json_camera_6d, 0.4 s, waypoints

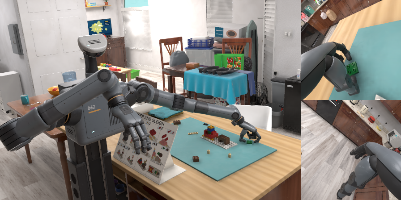R -51 144 1069, 8 95 30, 63 19 -76, 96, tips 17 -13 122, 29 106 123, 6 107 125, -18 107 121. L 596 254 1879, 7 95 30, -99 2 16, 28, tips 17 -16 107, 27 -77 109, 6 -44 75, -13 -40 67. Base. Camera 862, -8 -95 -30
{"right": {"position": [-0.051, 0.144, 1.069], "rotation": [0.776, -0.245, 0.582, 0.627, 0.188, -0.756], "gripper": 0.096, "thumb": [0.017, -0.013, 0.122], "index": [0.029, 0.106, 0.123], "middle": [0.006, 0.107, 0.125], "ring": [-0.018, 0.107, 0.121]}, "left": {"position": [0.596, 0.254, 1.879], "rotation": [-0.145, 0.310, -0.940, -0.987, 0.024, 0.160], "gripper": 0.028, "thumb": [0.017, -0.016, 0.107], "index": [0.027, -0.077, 0.109], "middle": [0.006, -0.044, 0.075], "ring": [-0.013, -0.040, 0.067]}, "base": [0.000, 0.000, 0.000]}

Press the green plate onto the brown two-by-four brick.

{"right": {"position": [-0.051, 0.144, 1.069], "rotation": [0.776, -0.246, 0.581, 0.627, 0.188, -0.756], "gripper": 0.096, "thumb": [0.017, -0.013, 0.122], "index": [0.029, 0.106, 0.124], "middle": [0.006, 0.107, 0.125], "ring": [-0.018, 0.107, 0.121]}, "left": {"position": [0.595, 0.256, 1.879], "rotation": [-0.144, 0.311, -0.940, -0.987, 0.025, 0.159], "gripper": 0.027, "thumb": [0.017, -0.017, 0.107], "index": [0.027, -0.075, 0.109], "middle": [0.006, -0.044, 0.075], "ring": [-0.013, -0.041, 0.067]}, "base": [0.000, 0.000, 0.000]}
